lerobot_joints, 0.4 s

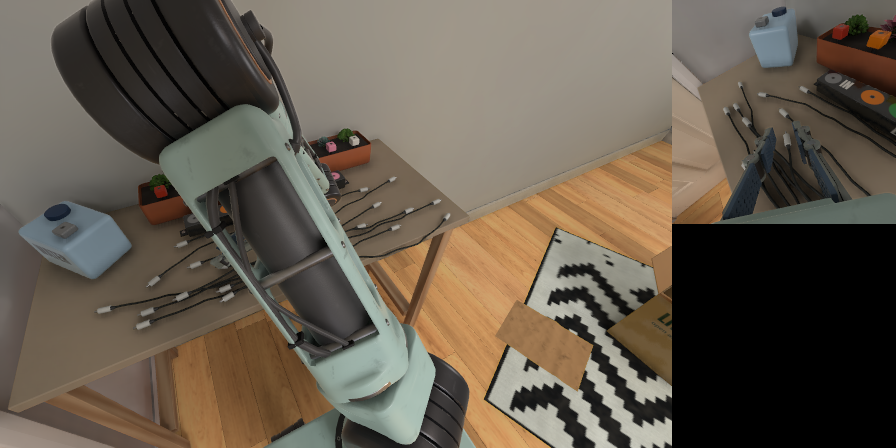R joints -36 31 -51 131 92 69 36, 474 141 835, 33 69 -64, 90 -44 0, 32. Torso joints 210. Base. Camera -7 100 1348, 63 -30 -71, -43 -90 0
{"j1.pos": -36.4, "j2.pos": 30.9, "j3.pos": -51.3, "j4.pos": 131.2, "j5.pos": 92.3, "j6.pos": 69.2, "j7.pos": 36.3, "grip.pos": 23, "t1.pos": 209.7, "forward.pos": 0.0, "left.pos": 0.0, "turn_left.pos": 0.0}

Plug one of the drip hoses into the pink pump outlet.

{"j1.pos": -36.0, "j2.pos": 31.4, "j3.pos": -50.8, "j4.pos": 131.3, "j5.pos": 92.8, "j6.pos": 69.4, "j7.pos": 35.6, "grip.pos": 17, "t1.pos": 209.6, "forward.pos": -0.2, "left.pos": 0.2, "turn_left.pos": 0.0}
